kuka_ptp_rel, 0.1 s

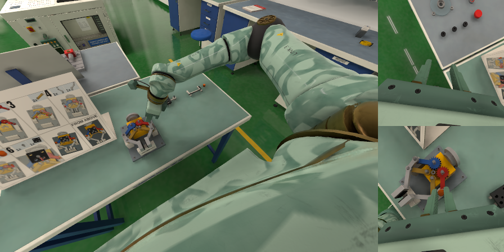R joints 97 34 -110 105 -114 52 -1, 492 -63 102, 22 40 -89, 88 -47 0, 15. L joints 106 119 -89 126 -144 103 26, 279 596 231, 29 36 -89, 79 -61 1, 44. Torso joints 355. Base. Camera 120 -37 529, 47 -29 -83, -52 -85 0

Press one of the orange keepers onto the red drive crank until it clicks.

R: PTP_REL {A1 -0.56, A2 -0.16, A3 0.04, A4 -0.61, A5 0.26, A6 -0.34, A7 -0.38}
R: GRIP(0.0)
L: PTP_REL {A1 -0.01, A2 -0.07, A3 -0.03, A4 -0.06, A5 -0.01, A6 -0.01, A7 0.02}
